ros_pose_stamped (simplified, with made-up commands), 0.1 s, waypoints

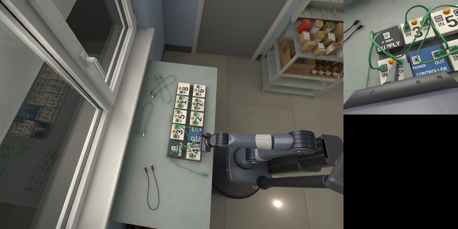R 453 -7 862, 58 0 -82, 0 -100 0, 15. Base. Camera 559 245 1935, 5 -38 -93, -99 -13 -1
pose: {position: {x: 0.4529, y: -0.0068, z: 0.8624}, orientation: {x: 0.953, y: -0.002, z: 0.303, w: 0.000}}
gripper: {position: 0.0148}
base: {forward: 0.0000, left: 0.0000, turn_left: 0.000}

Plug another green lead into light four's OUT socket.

pose: {position: {x: 0.4534, y: -0.0047, z: 0.8567}, orientation: {x: 0.953, y: -0.001, z: 0.303, w: 0.000}}
gripper: {position: 0.0000}
base: {forward: 0.0000, left: 0.0001, turn_left: 0.000}
